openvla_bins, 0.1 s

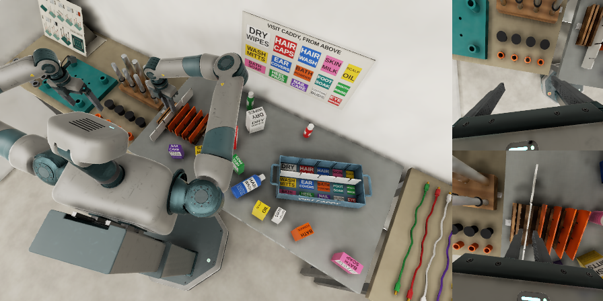R -276 -214 1209, 3 43 90, 85 47 -25, 26. L -628 -203 1101, 3 43 90, 97 20 -13, 128. Base. Camera 1890, -3 -43 -90

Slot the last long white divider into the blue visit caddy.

128 132 134 128 128 128 52 128 128 128 128 128 128 255 128 128 128
